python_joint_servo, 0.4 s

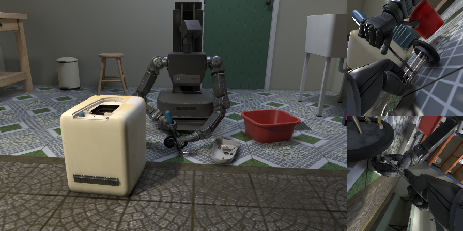R joints 11 31 -38 98 66 -12 -115, 539 -81 144, 95 10 -29, -10 100 1, 0, tips 52 83 65, 19 39 47, 5 26 51, -8 22 49, -23 31 60. L joints 28 11 -47 56 108 -39 -97, 513 -41 27, 20 -48 -86, -22 83 -51, 0, tips 14 -32 103, 18 -47 105, 4 -41 104, -10 -40 102, -23 -45 92. Torso joints 48. Base. Camera 2111 2 779, -95 -5 -31, -5 100 0
right.servo_j([0.190, 0.549, -0.669, 1.711, 1.156, -0.214, -2.013])
right.gripper.move(0.000)
right.move_thumb(0.052, 0.083, 0.065)
right.move_index(0.019, 0.039, 0.047)
right.move_middle(0.005, 0.026, 0.051)
right.move_ring(-0.008, 0.022, 0.049)
right.move_little(-0.023, 0.031, 0.060)
left.servo_j([0.493, 0.199, -0.817, 0.970, 1.880, -0.678, -1.699])
left.gripper.move(0.000)
left.move_thumb(0.014, -0.032, 0.103)
left.move_index(0.018, -0.047, 0.105)
left.move_middle(0.004, -0.041, 0.104)
left.move_ring(-0.010, -0.040, 0.102)
left.move_little(-0.023, -0.045, 0.092)
torso.move(0.048)
base.move(0.000, 0.000, 0.000)

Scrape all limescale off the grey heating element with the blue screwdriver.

right.servo_j([0.145, 0.534, -0.566, 1.789, 0.990, -0.462, -1.856])
right.move_thumb(0.054, 0.081, 0.066)
right.move_index(0.019, 0.041, 0.046)
right.move_middle(0.004, 0.028, 0.049)
right.move_ring(-0.009, 0.024, 0.044)
right.move_little(-0.023, 0.032, 0.056)
left.servo_j([0.483, 0.189, -0.802, 0.951, 1.893, -0.685, -1.739])
left.move_thumb(0.014, -0.068, 0.081)
left.move_index(0.015, -0.023, 0.093)
left.move_middle(0.005, -0.025, 0.093)
left.move_ring(-0.009, -0.032, 0.097)
left.move_little(-0.020, -0.042, 0.090)
